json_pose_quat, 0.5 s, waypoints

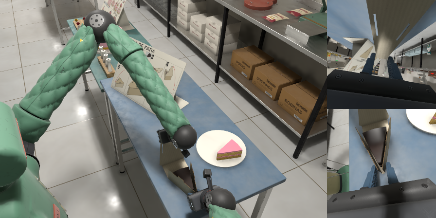R 614 -141 34, 7 68 -73, 100 -10 0, 25. L 640 127 120, 8 81 -59, -99 10 0, 33. Camera 219 -611 960, 37 66 -65, 87 -49 0
{"right": {"position": [0.614, -0.141, 0.034], "rotation": [0.246, -0.688, -0.625, -0.273], "gripper": 0.025}, "left": {"position": [0.640, 0.127, 0.120], "rotation": [0.338, -0.597, 0.661, 0.304], "gripper": 0.033}}

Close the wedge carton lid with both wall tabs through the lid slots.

{"right": {"position": [0.614, -0.142, 0.034], "rotation": [0.247, -0.688, -0.625, -0.274], "gripper": 0.024}, "left": {"position": [0.638, 0.110, 0.147], "rotation": [0.309, -0.611, 0.674, 0.277], "gripper": 0.046}}
